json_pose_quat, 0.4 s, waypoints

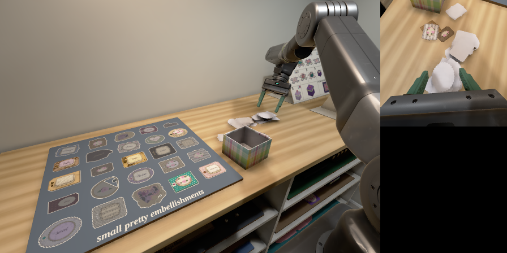R 592 -355 67, -16 53 -83, 91 40 8, 70. Base. Camera 84 320 403, 77 -41 -49, -48 -88 -1
{"arm": {"position": [0.592, -0.355, 0.067], "rotation": [0.219, -0.512, -0.808, -0.191], "gripper": 0.070}, "base": [0.000, 0.000, 0.000]}

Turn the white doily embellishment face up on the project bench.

{"arm": {"position": [0.591, -0.354, 0.038], "rotation": [0.221, -0.513, -0.808, -0.189]}}
